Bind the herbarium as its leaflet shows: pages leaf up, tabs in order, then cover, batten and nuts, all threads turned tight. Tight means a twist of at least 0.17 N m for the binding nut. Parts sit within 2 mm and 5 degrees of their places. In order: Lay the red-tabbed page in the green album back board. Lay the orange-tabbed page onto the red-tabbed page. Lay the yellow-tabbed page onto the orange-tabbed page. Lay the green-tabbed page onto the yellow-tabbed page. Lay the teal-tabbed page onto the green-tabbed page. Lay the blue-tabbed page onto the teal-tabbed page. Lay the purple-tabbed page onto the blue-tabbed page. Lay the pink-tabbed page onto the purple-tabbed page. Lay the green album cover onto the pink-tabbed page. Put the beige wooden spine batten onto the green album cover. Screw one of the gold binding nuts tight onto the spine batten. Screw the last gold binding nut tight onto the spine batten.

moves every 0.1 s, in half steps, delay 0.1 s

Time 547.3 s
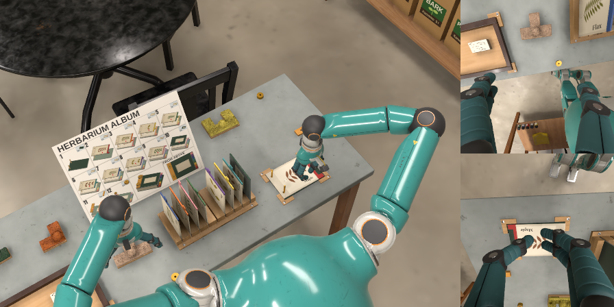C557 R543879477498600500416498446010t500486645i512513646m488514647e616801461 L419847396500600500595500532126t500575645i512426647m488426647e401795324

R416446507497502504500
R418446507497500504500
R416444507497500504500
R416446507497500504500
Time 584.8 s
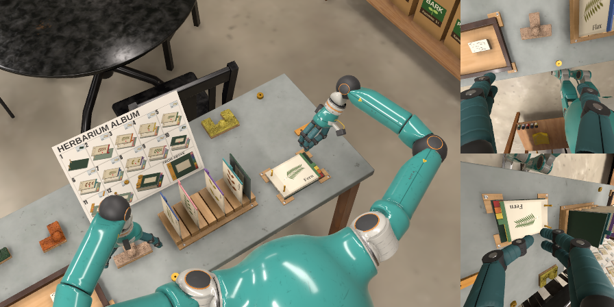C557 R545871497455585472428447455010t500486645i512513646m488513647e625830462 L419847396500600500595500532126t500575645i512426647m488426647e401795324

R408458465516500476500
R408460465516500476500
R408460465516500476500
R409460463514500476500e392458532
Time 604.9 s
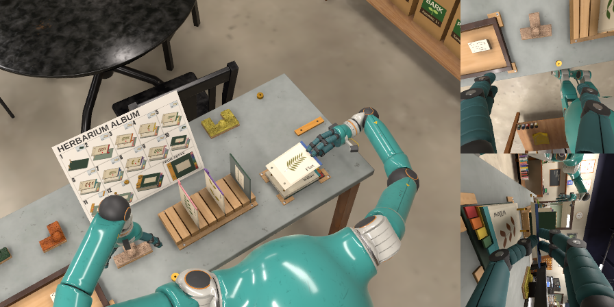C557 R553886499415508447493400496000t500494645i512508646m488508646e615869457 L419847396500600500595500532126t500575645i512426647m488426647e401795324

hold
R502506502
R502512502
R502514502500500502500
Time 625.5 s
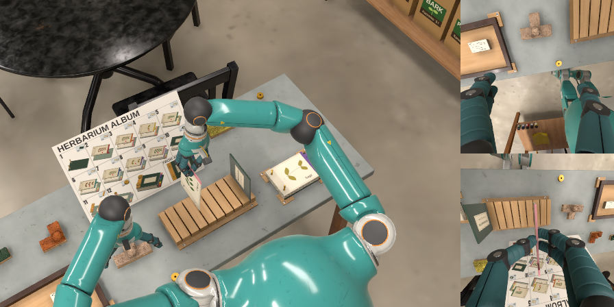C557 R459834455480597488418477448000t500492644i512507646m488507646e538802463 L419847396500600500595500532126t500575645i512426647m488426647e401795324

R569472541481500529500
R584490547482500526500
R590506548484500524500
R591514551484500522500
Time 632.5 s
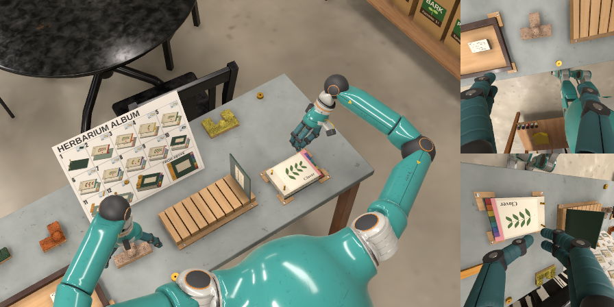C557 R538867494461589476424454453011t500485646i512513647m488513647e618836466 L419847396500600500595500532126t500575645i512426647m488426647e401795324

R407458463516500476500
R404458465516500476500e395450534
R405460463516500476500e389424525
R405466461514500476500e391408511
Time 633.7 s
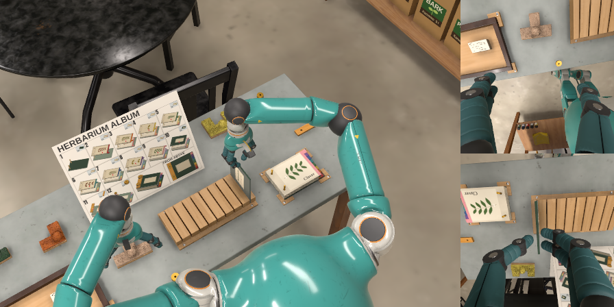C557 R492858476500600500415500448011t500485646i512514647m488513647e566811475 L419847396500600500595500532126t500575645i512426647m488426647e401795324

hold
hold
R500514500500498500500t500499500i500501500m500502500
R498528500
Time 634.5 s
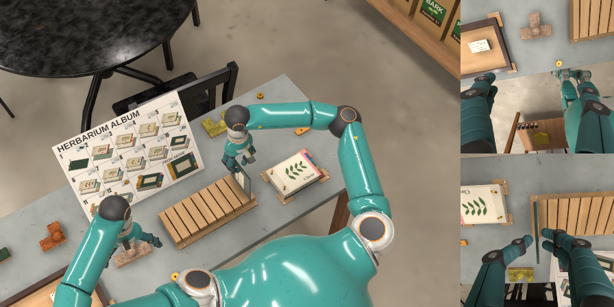C557 R492866475500600500415500447013t500484646i512515647m488515647e566815475 L419847396500600500595500532126t500575645i512426647m488426647e401795324

R500512500
hold
hold
Rt500505500i500496500m500495500
Rt500506500i500495500
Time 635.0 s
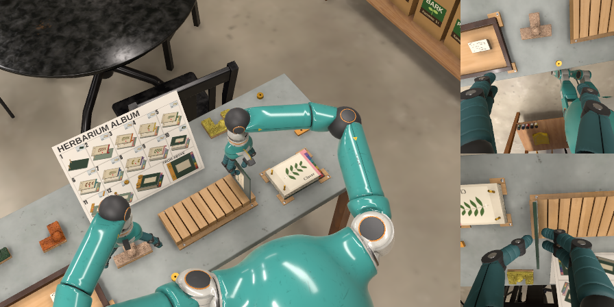C557 R492868475500600500415500447014t500484646i512515647m488515647e566816476 L419847396500600500595500532126t500575645i512426647m488426647e401795324

Rt500506500i500495500m500494500
Rt500506500i500495500m500494500
Rt500506500i500495500m500494500
Rt500502499i500499499m500498499
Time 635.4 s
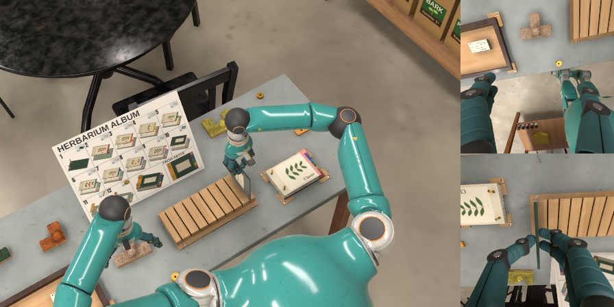C557 R492868475500600500415500447002t500490646i512510647m488509647e566816476 L419847396500600500595500532126t500575645i512426647m488426647e401795324

Rt500509495i500493497m500493496
Rt500517491i500488494m500487493
Rt500521488i500484492m500483492
hold
Ri500484493m500483492
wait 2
R500482500
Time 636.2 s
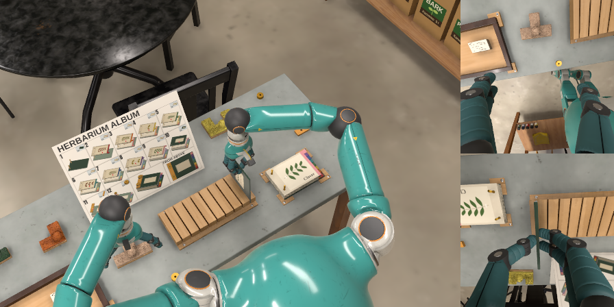C557 R492868475500600500415500447000t500492645i512509646m488508647e566816476 L419847396500600500595500532126t500575645i512426647m488426647e401795324

R500464500
R502446502
R507438505497500504500
R522442512492500513500
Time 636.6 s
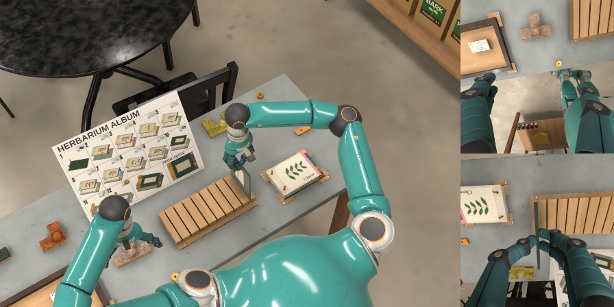C557 R492861476500600500415500447000t500492645i512509646m488508646e566813475 L419847396500600500595500532126t500575645i512426647m488426647e401795324

R539454520484500524500
R547466523481500529500
R549474524481500529500
R547480523481500529500
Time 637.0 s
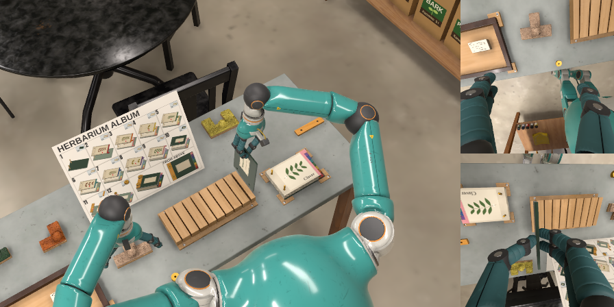C557 R499850479484598490417481448000t500492645i512509646m488508647e580812475 L419847396500600500595500532126t500575645i512426647m488426647e401795324

R545486523479500529500
R549494524479500531500
R553502524479500531500
R559514523481500529500
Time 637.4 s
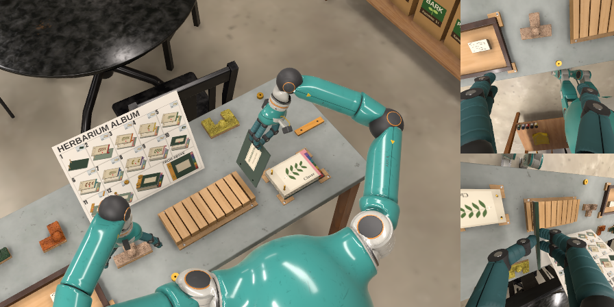C557 R509847484462589476424455452000t500492645i512509647m488508647e598819474 L419847396500600500595500532126t500575645i512426647m488426647e401795323

R561526524481500529500
R561534524481500531500
R563538524479500531500
R563540522479500529500
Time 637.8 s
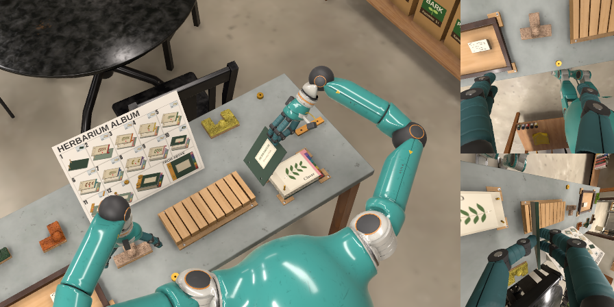C557 R522852489443574465438433460000t500493645i512509647m488508647e614828468 L419847396500600500595500532126t500575645i512426647m488426647e401795323

R559544521481500529500t500519490i500483492
R556546519481500531500
R556548519481500531500
R554550517481500531500
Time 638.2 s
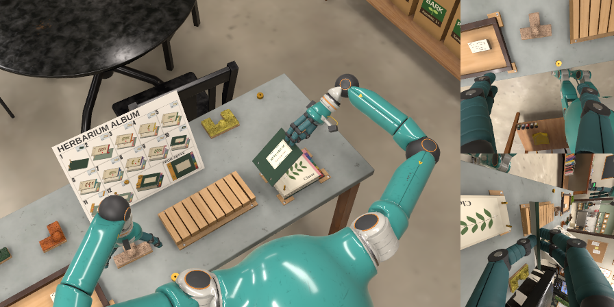C557 R536861494428553455455415472000t500493645i512509647m488508647e624838462 L419847396500600500595500532126t500575645i512426647m488426647e401795323

R550550514481500529500
R547552513481498529500
R545554513481498529500
R535560509482500526500
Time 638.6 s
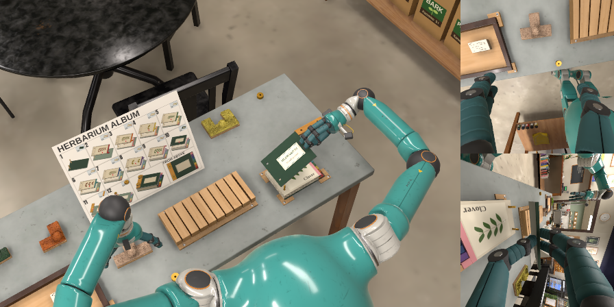C557 R547871497418528449476404485000t500493645i512509647m488508647e625850459 L419847396500600500595500532126t500575645i512426647m488426647e401795323

R523562506486500522500
R512552502492500515500
R502536500495500507500
R498518500
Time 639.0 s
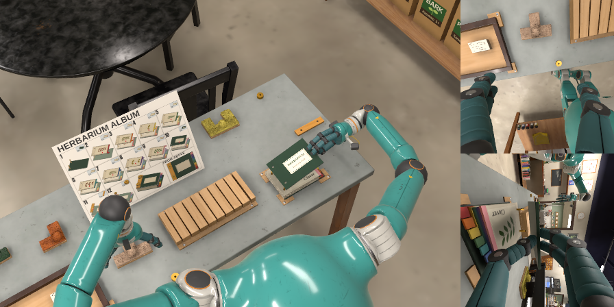C557 R553884498415509448493400495000t500493645i512509647m488509647e619861459 L419847396500600500595500532126t500575645i512426647m488426647e401795324

hold
R500500500
hold
hold
R498502502
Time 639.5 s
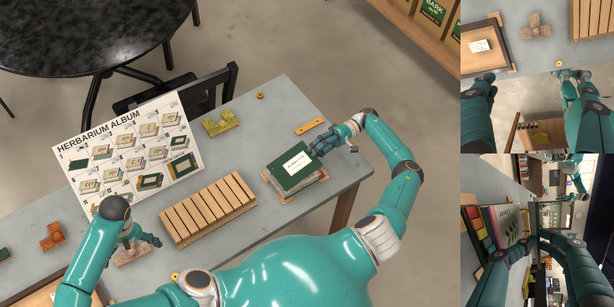C557 R553886498415507447494400496000t500493645i512509647m488509647e618862459 L419847396500600500595500532126t500575645i512426647m488426647e401795324

R498506502502498502500
R498508500
R500510500
R500512500
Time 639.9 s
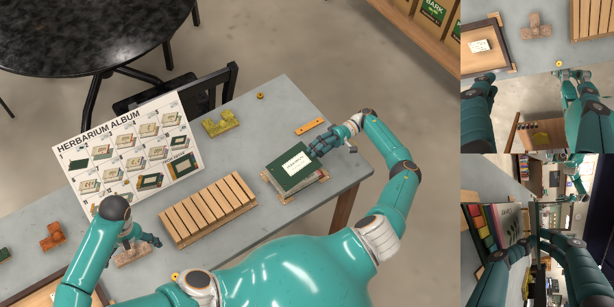C557 R552887499416507447495400495000t500493645i512509647m488508647e616863460 L419847396500600500595500532126t500575645i512426647m488426647e401795324

R500512500
R500516500
R500520500
R500514500i500482491
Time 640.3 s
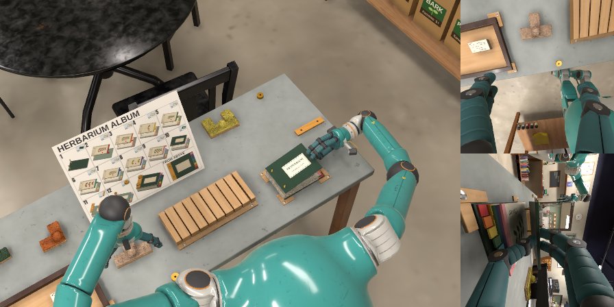C557 R552891499416507447495400495000t500493645i512509647m488508647e615864460 L419847396500600500595500532126t500575645i512426647m488426647e401795324

hold
hold
hold
R500500500503500494500t500509496i500491496m500491496
R500500500505500491500t500499500i500499500m500499500
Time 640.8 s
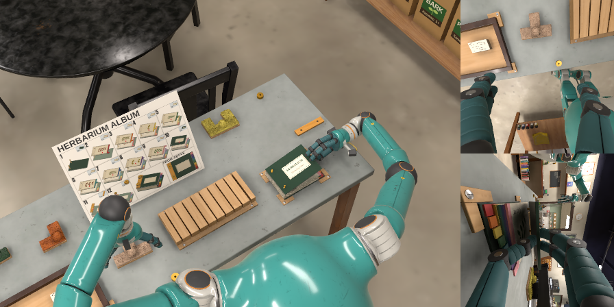C557 R552892499416507447495400495000t500493645i512509647m488508647e614865460 L419847396500600500595500532126t500575645i512426647m488426647e401795324

R500500500506500489500t500499500i500501500m500502500
R500502500508500487500t500498500i500503500m500503500
R498502498508500485500t500497500i500504500m500504500
R498500498508502485500
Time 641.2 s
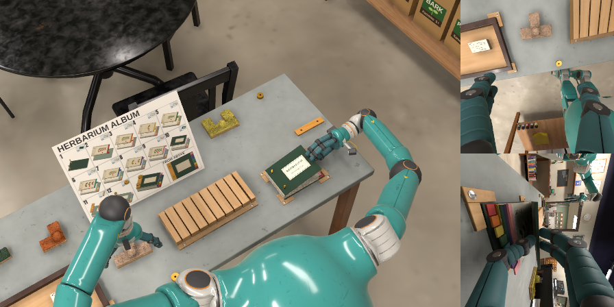C557 R552893499417517447486401490003t500490645i512511647m488511647e617862460 L419847396500600500595500532126t500575645i512426647m488426647e401795324

R498500498508502487500i500502500m500502500
R500500500508500487500t500499499
R500502500508500485500
R498502500508500485500
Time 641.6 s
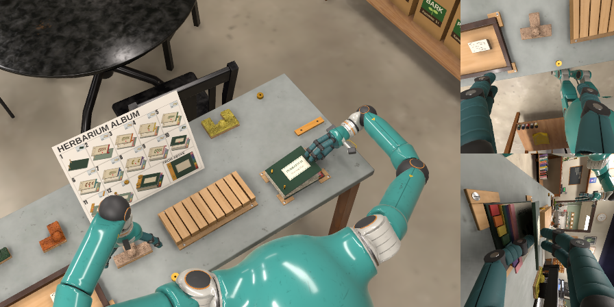C557 R552893498419529449476404484009t500487645i512513647m488513647e621859459 L419847396500600500595500532126t500575645i512426647m488426647e401795324

R498502498508500487500
R498500500508500487500t500501500
R498500500508500487500
R498500500508500487500
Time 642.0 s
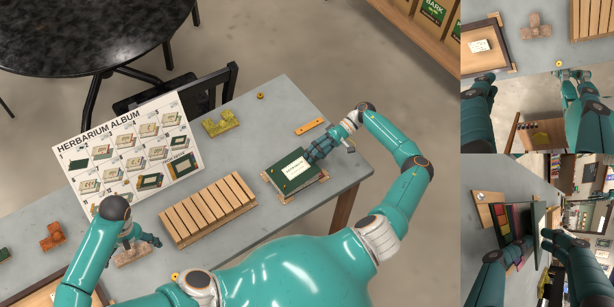C557 R552894498423541451466409478010t500487645i512514647m488513647e623855459 L419847396500600500595500532126t500575645i512426647m488426647e401795324

R498502498508502485500
R502502500508500485500
R509502505506500487500
R518502513506500489500
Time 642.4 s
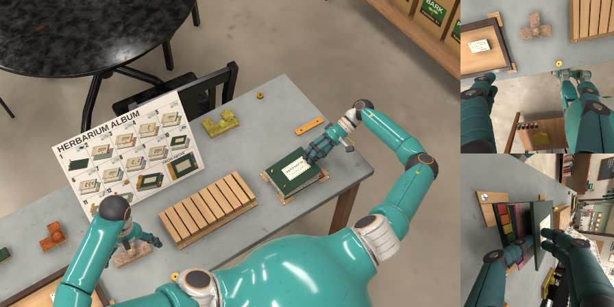C557 R552894498428552454456414473009t500487645i512514647m488513647e625851458 L419847396500600500595500532126t500575645i512426647m488426647e401795324

R527490518508500489500
R533478519510500485500
R526470514511500481500t500499501
R517466511514500478500
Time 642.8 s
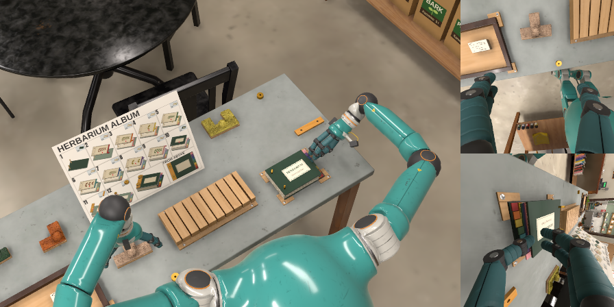C557 R558892502433561458448421468009t500487645i512514647m488513647e626846459 L419847396500600500595500532126t500575645i512426647m488426647e401795324

R510466512516500474500
R506464515516500472500t500499500
R499466518516500472500
R494470523518500473500
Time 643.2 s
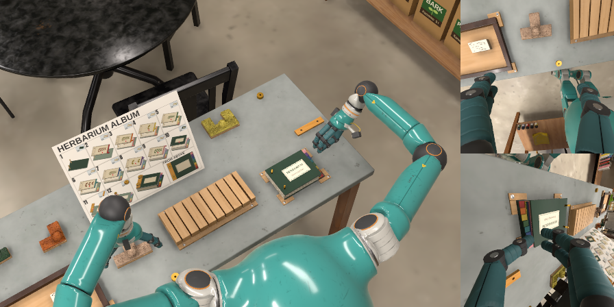C557 R561885505446577466435436460010t500486646i512514647m488513647e627837459 L419847396500600500595500532126t500575645i512426647m488426647e401795324

R492472527518500473500
R489474529517500470500
R489474529517500470500
R490476527518500473500
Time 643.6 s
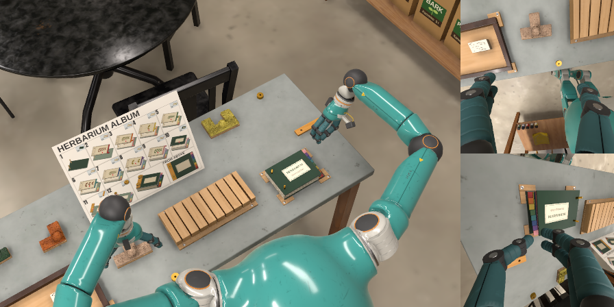C557 R560879511464591477423457453011t500485646i512514647m488513647e623831463 L419847396500600500595500532126t500575645i512426647m488426647e401795324

R490478525516500476500
R493482521513500482500
R496488516510500487500
R497492508505498491500
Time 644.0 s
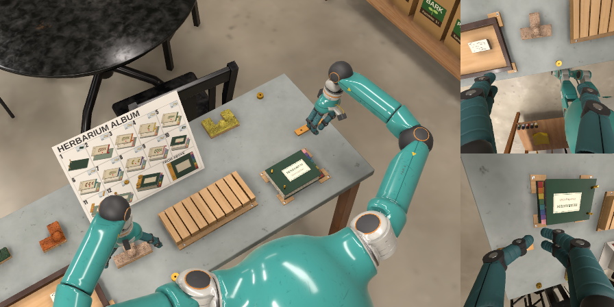C557 R558874517481597488417478449011t500485646i512514647m488513647e616828467 L419847396500600500595500532126t500575645i512426647m488426647e401795324

R497496504
R500498502500500498500
R500500500
hold
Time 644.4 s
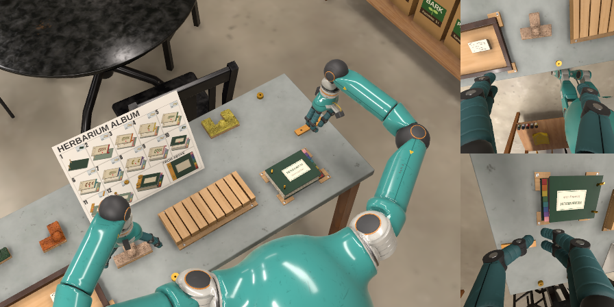C557 R558873518485598491416483448011t500485646i512514647m488513647e614827468 L419847396500600500595500532126t500575645i512426647m488426647e401795324

hold
Rt500491503i500509502m500509502
Rt500472506i500528505m500528505
Rt500453503i500545503m500548503
Rt500454498i500546498m500550497
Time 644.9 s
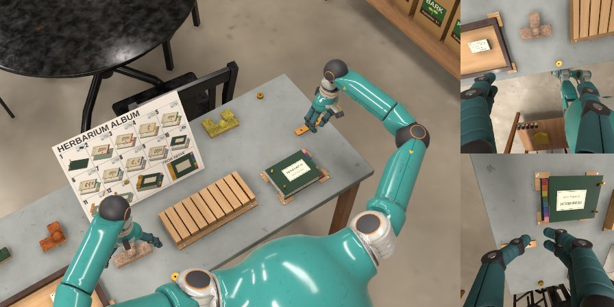C557 R557873518486599491416483448030t500475649i512523650m488523650e614827468 L419847396500600500595500532126t500575645i512426647m488426647e401795324

Rt500465494i500536494m500535494
Rt500481495i500520495
Rt500491497
hold
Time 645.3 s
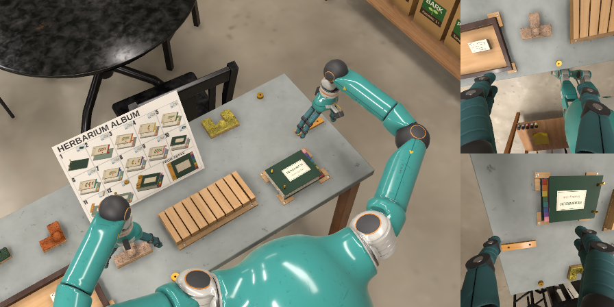C557 R557873518486599491416483448126t500427647i512571647m488572647e614827468 L419847396500600500595500532126t500575645i512426647m488426647e401795324

R500500502500498500500t500504500i500496500m500496500
R499504508503484496500t500512500i500488500m500488500
R498508516507466493500t500512500i500488500m500488500
R494510527507446493500t500510499i500490499m500489499
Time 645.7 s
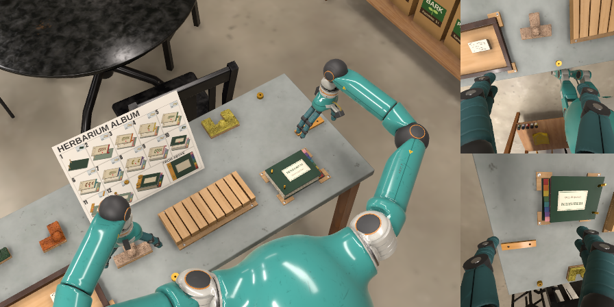C557 R558873519487599491419484444121t500430646i512568647m488568647e613827468 L419847396500600500595500532126t500575645i512426647m488426647e401795324

R492512535509430493500t500507499i500489499m500489499
R492516541511416496500t500506500i500489500m500488500
R493518545510408498500t500506500i500488500m500487500
R493518545510406498500t500507500i500487496m500487495
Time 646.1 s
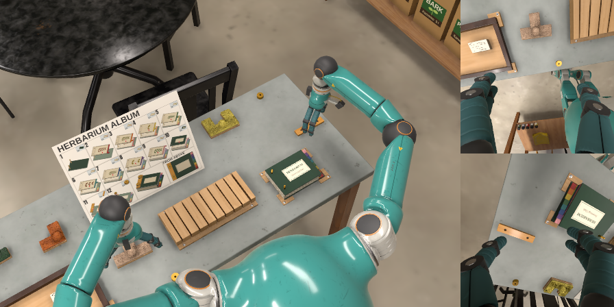C557 R556876526496600493457492410094t500442646i512553646m488553646e605828472 L419847396500600500595500532126t500575645i512426647m488426647e401795324

R493520545512408500500t500508500i500488492m500488490
R493526545508408501500t500509500i500487485m500487485
R494532542504412503500t500509498i500488488m500489489
R496552528500440502500t500509494i500490493m500491494
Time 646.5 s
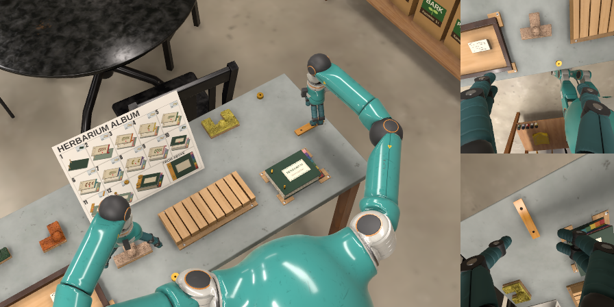C557 R555881536500600499526499403068t500450646i512537638m488535637e596829475 L419847396500600500595500532126t500575645i512426647m488426647e401795324

R498566514500472500500t500509490i500497497m500497498
R499558504502490500500t500512486i500496499m500497499
R500536500t500511490
R500516500t500509494i500498500m500498500
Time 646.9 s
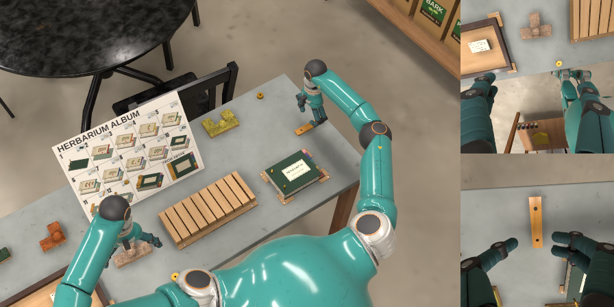C557 R554893540500600499553500415047t500464636i512528631m488528631e591835476 L419847396500600500595500532126t500575645i512426647m488426647e401795324

Rt500498503i500497499m500497499
Rt500494503i500499500m500499500
Rt500500499i500501500
Ri500501501
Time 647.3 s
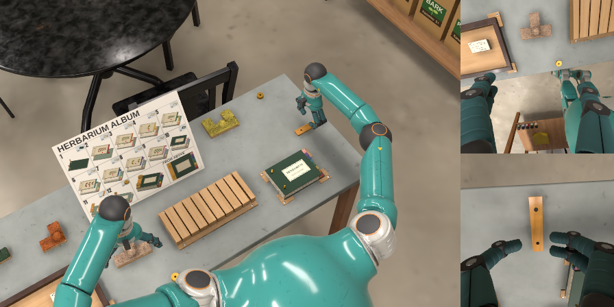C557 R554895540500600500553500415041t500467633i512525630m488525630e591836476 L419847396500600500595500532126t500575645i512426647m488426647e401795324

Rt500504497i500501500
hold
Rt500503499
R502502500
R506514503t500502500
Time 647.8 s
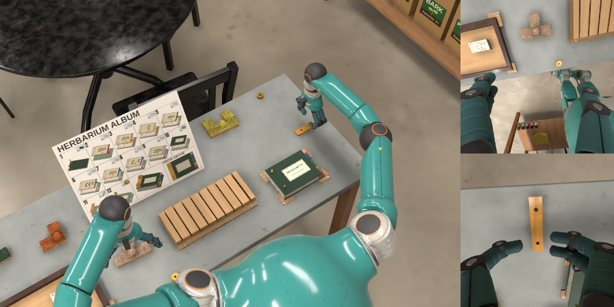C557 R554895540499600500553500415038t500471629i512526630m488526630e591836476 L419847396500600500595500532126t500575645i512426647m488426647e401795324

R507528505500500498500
R507532505
R503530505
R502530502
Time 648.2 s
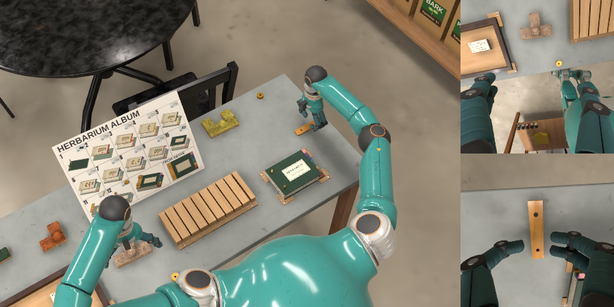C557 R556900541500600500553500415036t500473629i512526630m488526630e591838476 L419847396500600500595500532126t500575645i512426647m488426647e401795324

R500530500
R500526500
R500520500
R500512500
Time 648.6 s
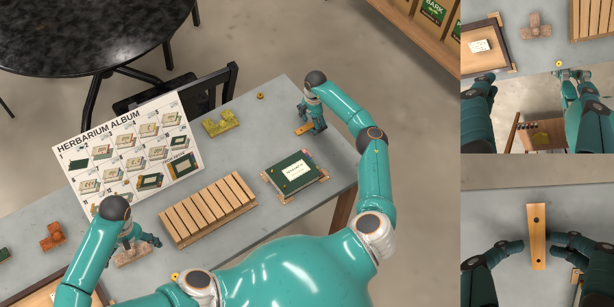C557 R556906542500600500553500415036t500473629i512526630m488526630e589841475 L419847396500600500595500532126t500575645i512426647m488426647e401795324

hold
hold
Rt500504500i500496500m500496500
Ri500495500m500495500
Rt500504500
